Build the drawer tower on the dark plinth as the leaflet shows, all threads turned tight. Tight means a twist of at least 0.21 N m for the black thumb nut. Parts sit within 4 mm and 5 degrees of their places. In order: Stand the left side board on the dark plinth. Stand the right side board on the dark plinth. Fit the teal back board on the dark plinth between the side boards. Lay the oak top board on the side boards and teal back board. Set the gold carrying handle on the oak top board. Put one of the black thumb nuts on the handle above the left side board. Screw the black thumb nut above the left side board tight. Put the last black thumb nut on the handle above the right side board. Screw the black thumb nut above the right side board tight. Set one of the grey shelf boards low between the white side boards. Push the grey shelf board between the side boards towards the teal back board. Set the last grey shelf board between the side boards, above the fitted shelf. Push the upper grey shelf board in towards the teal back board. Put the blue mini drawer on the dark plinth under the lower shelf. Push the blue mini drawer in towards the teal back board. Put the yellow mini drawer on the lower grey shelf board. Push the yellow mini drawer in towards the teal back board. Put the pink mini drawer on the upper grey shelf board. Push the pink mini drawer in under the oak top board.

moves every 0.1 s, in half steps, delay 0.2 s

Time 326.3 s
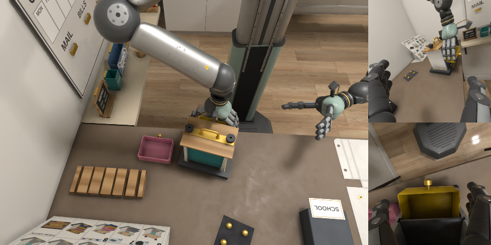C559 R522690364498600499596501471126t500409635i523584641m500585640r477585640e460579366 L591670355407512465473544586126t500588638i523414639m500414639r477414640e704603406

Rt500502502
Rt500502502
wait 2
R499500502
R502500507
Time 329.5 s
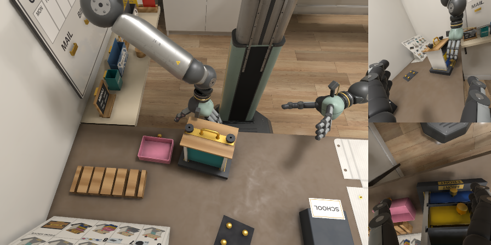C559 R507698365493598479596501471126t500412638i523586639m500586640r477586640e447582383 L591670355407512465473544585126t500588638i523414639m500414639r477414640e704603406

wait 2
R505500515m500500499r500500499
R510500530t500496497i500504497m500504497r500505496
R512498539t500493494i500508494m500508494r500509493
R510494540t500491492i500510493m500510493r500510493
R498472532500498500500t500493494m500507495r500507496
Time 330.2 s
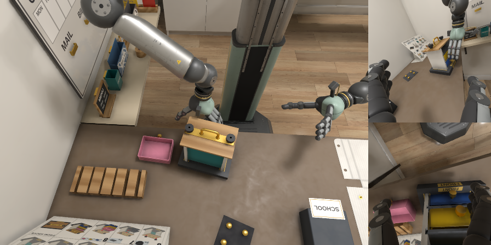C559 R508698368493598479595501470126t500411636i523588638m500588638r477588637e447583384 L591670355407512465473544586126t500588638i523414639m500414639r477414640e704603406

R485446522502496501500
R468426509e462446532
R456418502501498498500e459432550
R445418498503496499500
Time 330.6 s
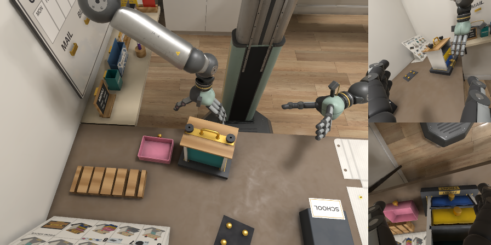C559 R507692374493598480596501472126t500404630i523595633m500595633r477596632e444580388 L591670355407511465473544585126t500588638i523414639m500414639r477414640e704603406

R437422497502496501500
R431426490500496500500
R423436487502496501500
R415450481502496501500
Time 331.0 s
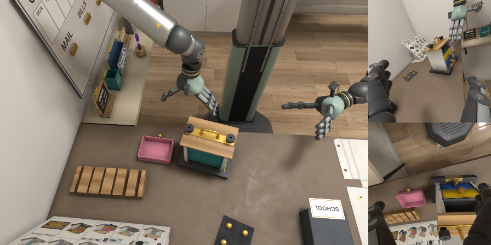C559 R494672373494598480597501475126t500403630i523595633m500595633r477597632e433562409 L591670355407511465473544586126t500588638i523414639m500414639r477414640e704603406

R413466476503494499500
R410492471503494499500
R417518465502494501500
R436552466502492501500
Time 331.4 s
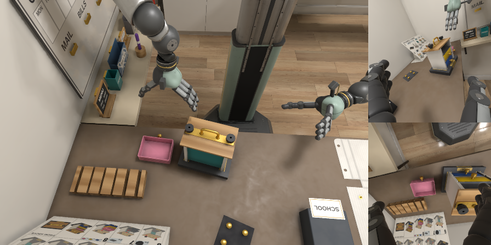C559 R475662368496598482598500479126t500403630i523595633m500595633r477597632e431554427 L591670355407512465473544585126t500588638i523414639m500414639r477414640e704603406

R463578468500492500500
R490592477500494500500
R507592483500496500500
R515582489
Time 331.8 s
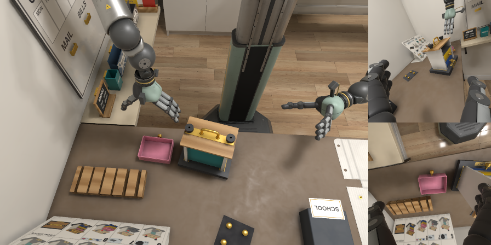C559 R463676360497598483599500484126t500403630i523595633m500595633r477597632e431558418 L591670355407512465473544586126t500588638i523414639m500414639r477414640e704603406

R514570493500498500500e513532439
R509554495
R505538493
R504520501
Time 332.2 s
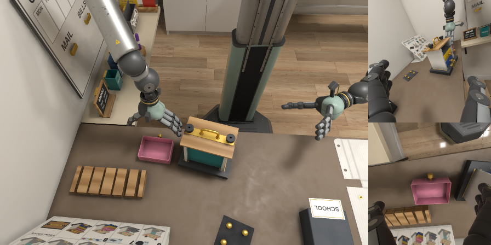C559 R465693357498599483599500486126t500403630i523595633m500595633r477597632e434565405 L591670355407512465473544586126t500588638i523414639m500414639r477414640e704603406

R502504501
hold
hold
hold
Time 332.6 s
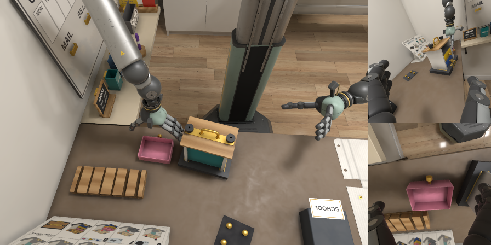C559 R466697357498599483599500486126t500403630i523595633m500595633r477597632e435566403 L591670355407512465473544586126t500588638i523414639m500414639r477414640e704603406

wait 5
R504498501
hold
hold
hold
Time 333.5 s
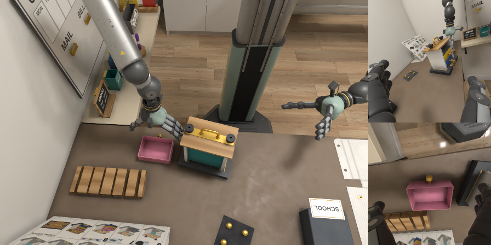C559 R466697357498599483599500486126t500403630i523595633m500595633r477597632e435567403 L591670355407512465473544585126t500588638i523414639m500414639r477414640e704603406

R498514499t500503503i500496502m500496502r500496502
R496532499498502499500t500507506i500493505m500493505r500493505
R497542497t500510508i500490507m500490507r500490507
R498540495499502502500t500512509i500489508m500489508r500489508
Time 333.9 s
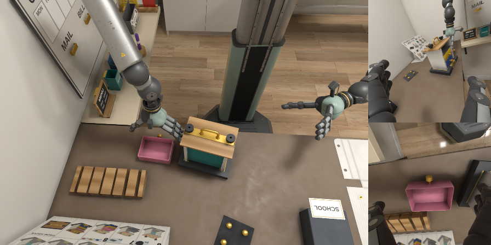C559 R466701356498598483599500486126t500405632i523592635m500592635r477594634e436568401 L591670355407512465473544585126t500588638i523414639m500414639r477414640e704603406

R500534496t500512508i500488507m500488507r500490506
R501524498t500513508i500488507m500488507r500490506
R500510500498500499500t500513506i500488505m500488505r500490506
Rt500512504i500489503m500490503r500489504
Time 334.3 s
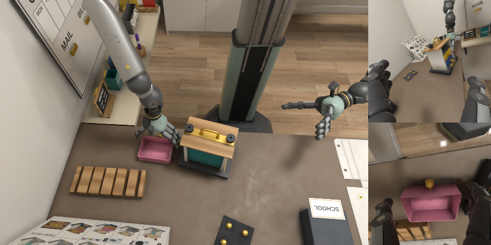C559 R465709355497598483599500485126t500418641i523579644m500578644r477581642e438573397 L591670355407512465473544586126t500588638i523414639m500414639r477414640e704603406

Rt500509502i500492501m500493501r500488503
Rt500504500i500494500m500495500r500489501
Rt500491497i500495500m500501500r500498500
Rt500497500i500498501m500497501r500499501
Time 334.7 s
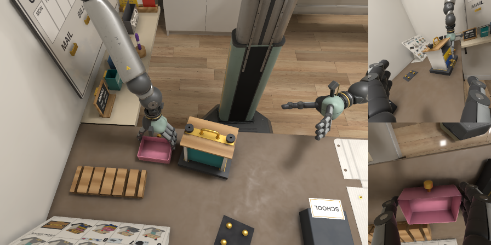C559 R465709355498598482599500485124t500428645i523568647m500570646r477570647e438573397 L591670355407512465473544585126t500588638i523414639m500414639r477414640e704603406

Rt500511504i500494502m500492502r500495502
Rt500528508i500484502m500481502r500482502
Rt500530508i500483501m500481502r500481502
Ri500487500m500480502r500481502
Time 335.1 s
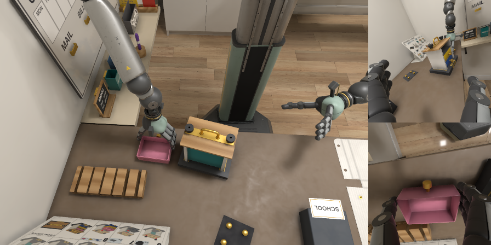C559 R465709355497598482599500485122t500427645i523559648m500567647r477567647e438573397 L591670355407512465473544586126t500588638i523414639m500414639r477414640e704603406

Rm500479503r500480503
Rm500478503r500479503
R502498501t500527506
R502480501
R503458503
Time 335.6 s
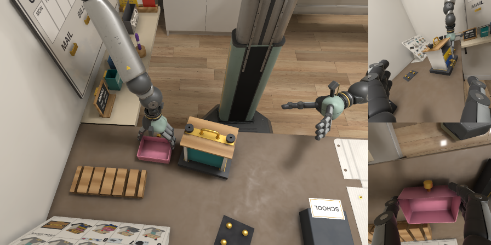C559 R465709355497598482599500485122t500427646i523546648m500567646r477567646e438573397 L591670355407512465473544585126t500588638i523414639m500414639r477414640e704603406

R509442510
R515434521
R529438546503504499500
R540448572505508498500
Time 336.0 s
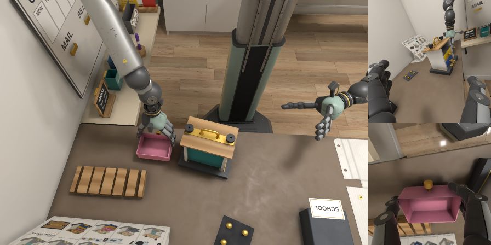C559 R466699356497598482599500485122t500428646i523546648m500568646r477568646e435567404 L591670355407512465473544586126t500588638i523414639m500414639r477414640e704603406

R547460587507510498500t500525506m500477503r500478503
R549470593512514498500
R554474592514518497500
R561476586514518497500
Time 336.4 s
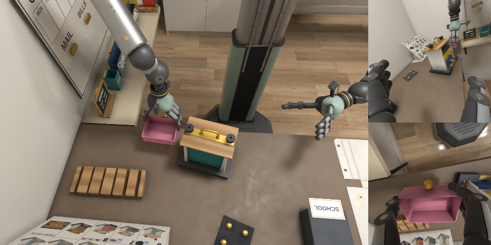C559 R475689372497599487598500478122t500428646i523546648m500568646r477568646e432563413 L591670355407512465473544585126t500588638i523414639m500414639r477414640e704603406

R577478573513516499500e505516470
R589476552509514499500e517526436
R599474526504508500500e528538408
R604472504
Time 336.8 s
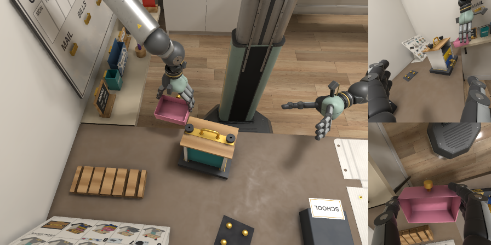C559 R487685388498600496594501467122t500427646i523546648m500567646r477567646e433564411 L591670355407512465473544585126t500588638i523414639m500414639r477414640e704603406

R604474483502500501500
R597474467
R584476462
R567482460t500524505m500476503e578512406
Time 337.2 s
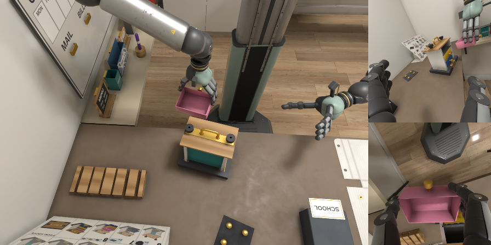C559 R512679389498600498593501464122t500427646i523546648m500567646r477567646e448576379 L591670355407512465473544585126t500588638i523414639m500414639r477414640e704603406

R547488463e555498436
R528492468
R512496481
Rt500523506m500477503
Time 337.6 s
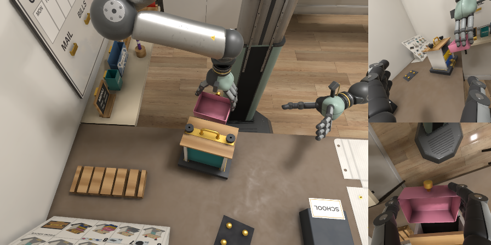C559 R525675380498600499593502464122t500427645i523546648m500567646r477567646e460577365 L592670355407511465473544586126t500588638i523414639m500414639r477414640e704603406

Rt500520506i500502500m500479503r500480503
Rt500518505i500503500m500480503r500481503
Rr500482503
Rt500522506i500500501m500479503r500481503
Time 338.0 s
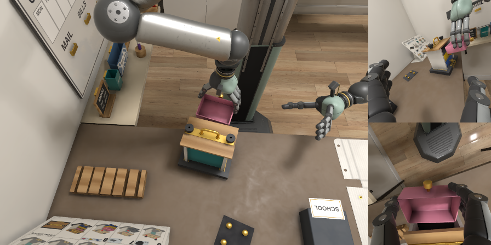C559 R526675378498600499593502464122t500426645i523546648m500567646r477567646e461577364 L591670355407512465473544586126t500588638i523414639m500414639r477414640e704603406

Rt500523506i500498500m500478503r500480503
Rt500524506r500479503
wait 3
Rt500522506i500501500r500480503
R499500502
Rt500520506m500479503
hold
hold
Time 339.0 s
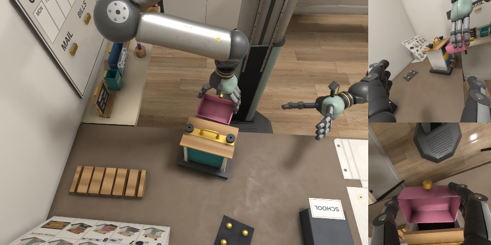C559 R526675378498600499593501464122t500426645i523547648m500566646r477566646e461577364 L591670355407511465473544586126t500588638i523414639m500414639r477414640e704603406

R498498488497498501500t500524506i500499500m500478503r500480503
R496498477
R497498475
R497498480497498501500
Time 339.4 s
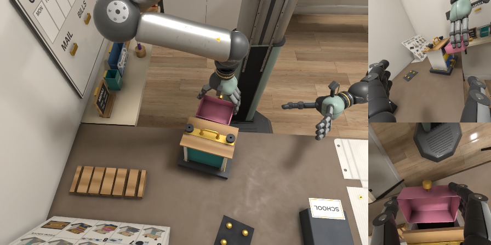C559 R526675376498600498594502465122t500426645i523547648m500566646r477566647e461577364 L591670355407511465473544585126t500588638i523414639m500414639r477414640e704603406

R498500488493496502500
R498504495488494504500
R496508499483492504500t500521506i500501500
R493510497483490504500
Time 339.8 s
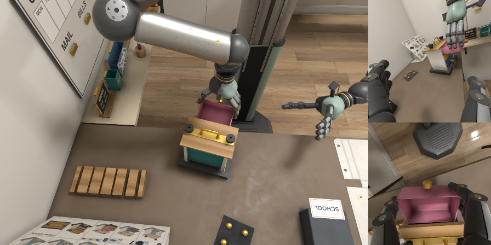C559 R525676373496600493594501467122t500426645i523546648m500566646r477566647e461577364 L591670355407512465473544585126t500588638i523414639m500414639r477414640e704603406

R492510493486492503500
R491506486490494503500
R488504476t500523506i500499500m500478503
R486504464
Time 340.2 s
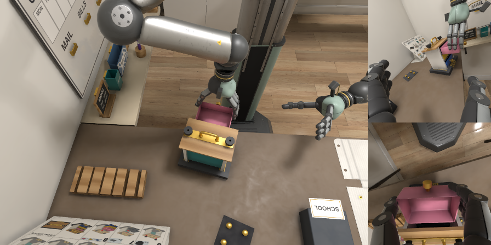C559 R524678371494598483596501471122t500425645i523547648m500566646r477566647e462579364 L592670355407511465473544585126t500588638i523414639m500414639r477414640e704603406

R486504460
R486502464
R492500477t500521506i500501500m500480503r500481503
hold
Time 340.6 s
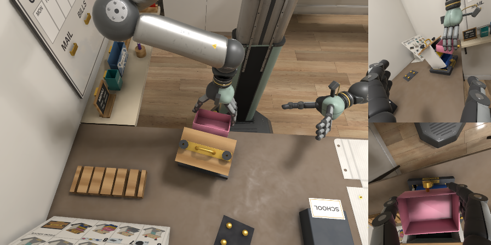C559 R521678364494598482596501472122t500425645i523546648m500565647r477565646e459577366 L591670355407511465473544586126t500588638i523414639m500414639r477414640e704603406

Rt500519506m500481503
hold
R499498502500500500500
hold
R499500502
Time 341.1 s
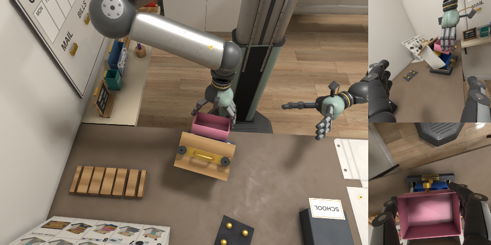C559 R521678362494598482596501472122t500424644i523547648m500564647r477565647e458577366 L591670355407511465473544585126t500588638i523414639m500414639r477414640e704603406

hold
R499498502500500500500
hold
hold
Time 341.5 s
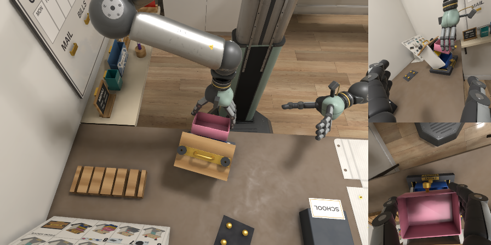C559 R521678362494598482596501472122t500424644i523547648m500564647r477565647e458577366 L591670355407511465473544585126t500588638i523414639m500414639r477414640e704603406

hold
Rm500483502r500483503
R499502502t500509504m500492502r500492502
R499506502503500499500t500499500m500500501r500500501
Rm500501500r500501500
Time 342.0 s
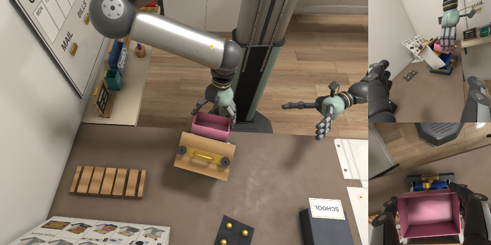C559 R521678362494598481596501472123t500424644i523547648m500564647r477565647e458577366 L591670355407511465473544585126t500588638i523414639m500414639r477414640e704603406

Ri500501500
Rt500499500i500502500m500501500r500501500
Rt500499499i500503500m500501500r500501500
Rt500495497i500507500m500506500r500505500
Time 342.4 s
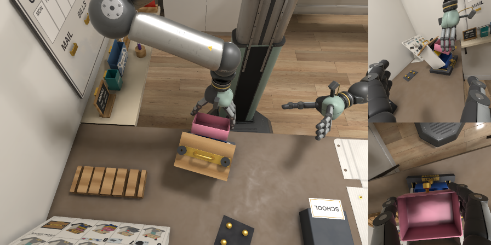C559 R521679362494598483596501472126t500422644i523547648m500566647r477567646e458577367 L591670355407512465473544586126t500588638i523414639m500414639r477414640e704603406

Rt500493495i500516499m500510498r500510498
Rt500491494i500522499m500512496r500512496
Rt500490493i500525495m500511495r500512495
Rt500491493i500522491m500510494r500510494
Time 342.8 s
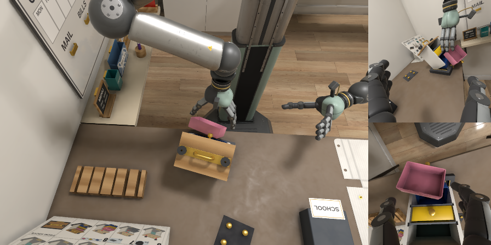C559 R521679362494598483596501472126t500418642i523555649m500572646r477573646e458577367 L591670355407512465473544585126t500588638i523414639m500414639r477414640e704603406

Rt500494496r500506496
Rt500498498i500508495
Rt500500501
Rt500502502
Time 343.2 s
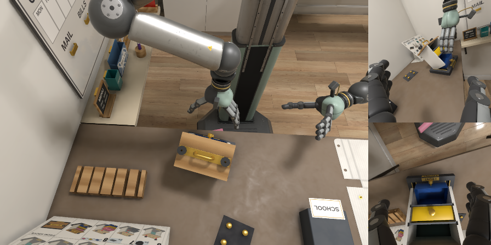C559 R521678362494598483596501472126t500408634i523583641m500585640r477585640e458577367 L591670355407512465473544586126t500588638i523414639m500414639r477414640e704603406

Rt500503502
Rt500503502
Rt500503502
R499500502
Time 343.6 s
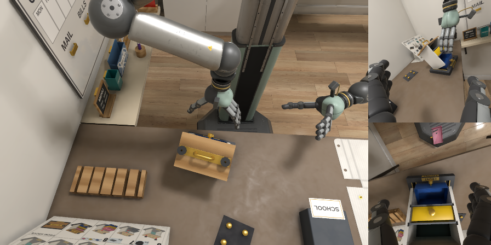C559 R521678362494598483596501472126t500410636i523585640m500586639r477586639e458577367 L591670355407512465473544586126t500588638i523414639m500414639r477414640e704603406

hold
R503500514
R509498532
R514498546
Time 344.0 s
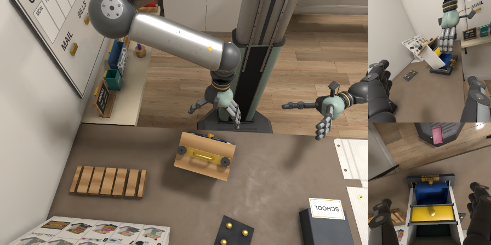C559 R521679363494598483596501472126t500412638i523585640m500586639r477586639e458577367 L591670355407512465473544586126t500588638i523414639m500414639r477414640e704603406

R516498558
R506504550497500501500
R485514526490500503500
R471522514488500504500
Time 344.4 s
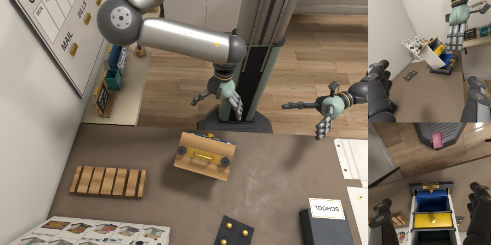C559 R524679373494598482596501472126t500413638i523585640m500586639r477586639e462582365 L591670355407511465473544585126t500588638i523414639m500414639r477414640e704603406

R465524512486500503500e466502538
R467524513486500503500e463494539
R470522512488500504500e467482530
R473518509490500505500e481470505
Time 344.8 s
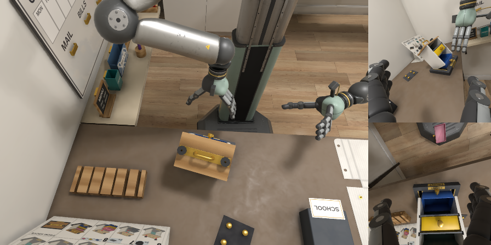C559 R517684376491596472596501472126t500413638i523585640m500586639r477586639e455583373 L591670355407512465473544586126t500588638i523414639m500414639r477414640e704603406

R478512502490500503500e499462480
R484512498491500501500e495474491
R482508491493500502500e472494532
R481502473496500500500e451504571
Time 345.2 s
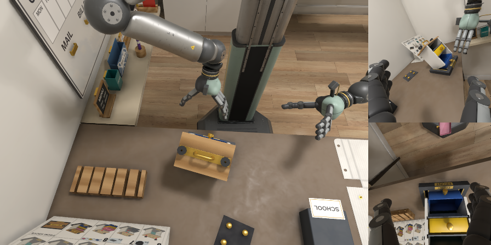C559 R512688376488593465596501472126t500413638i523585640m500586639r477586639e453578373 L591670355407511465473544586126t500588638i523414639m500414639r477414640e704603406

R483494455e453504576
R485494451e467502556
R486494458e482500534
R492496471
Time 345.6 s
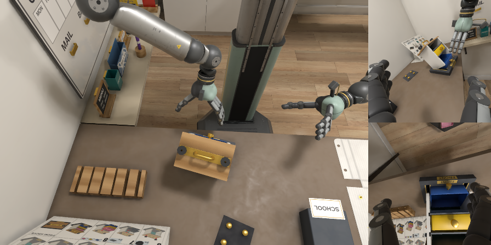C559 R507688368488592464596501472126t500413638i523585640m500586639r477586639e444579387 L591670355407512465473544585126t500588638i523414639m500414639r477414640e704603406

R497498481
hold
hold
hold
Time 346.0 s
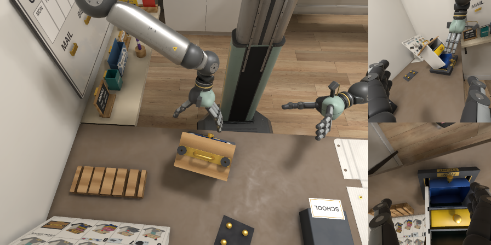C559 R506688363488592464596501472126t500413638i523585640m500586639r477586639e443578388 L591670355407512465473544586126t500588638i523414639m500414639r477414640e704603406

R499498502
hold
hold
hold
hold
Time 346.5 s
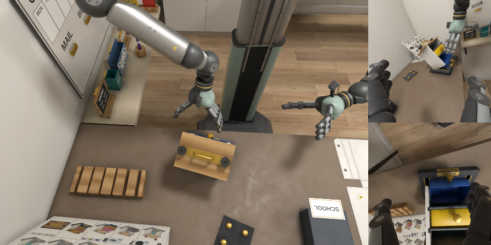C559 R506687363488592464596501472126t500413638i523585640m500586639r477586639e443578388 L591670355407512465473544586126t500588638i523414639m500414639r477414640e704603406

R500500500
R499500497
R499500497
R499498497
R499498497
hold
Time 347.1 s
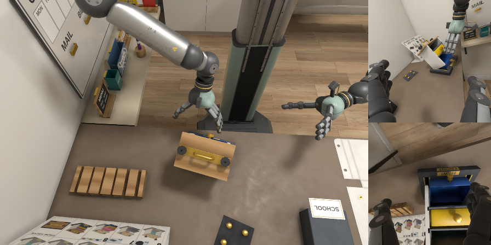C559 R506688362488592464596501472126t500413638i523585640m500586639r477586639e443578388 L591670355407512465473544586126t500588638i523414639m500414639r477414640e704603406

R498500499
R497500497
hold
R498498499
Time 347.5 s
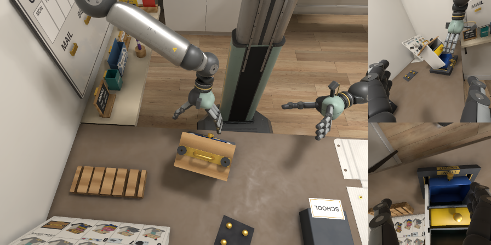C559 R505687362488592464596501472126t500413638i523585640m500586639r477586639e443578388 L591670355407512465473544585126t500588638i523414639m500414639r477414640e704603406

R500498500
hold
hold
hold
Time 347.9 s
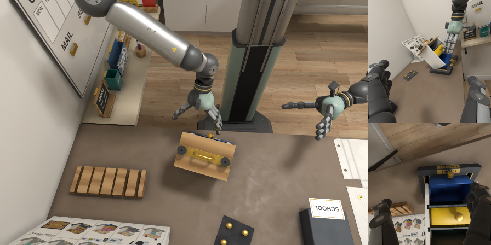C559 R505687361488592464596501472126t500413638i523585640m500586639r477586639e443578388 L591670355407512465473544586126t500588638i523414639m500414639r477414640e704603406

Li500499500m500501500r500499499
Lt500497502i500495498m500504502r500494497
Lt500492505i500490495m500508505r500490495
Lt500490506i500487492m500510506r500487492
Lt500490505i500492495m500509505r500492495
Lt500494504i500495496r500494496
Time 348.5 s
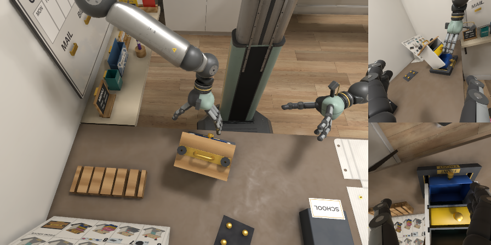C559 R505687361488592464596501472126t500413638i523585640m500586639r477586639e443578388 L591670355407512465473544586126t500582641i523405635m500421643r477405634e704603406

Li500496497r500496497
Lt500498501m500501501
hold
Re497504507 Lr500498498
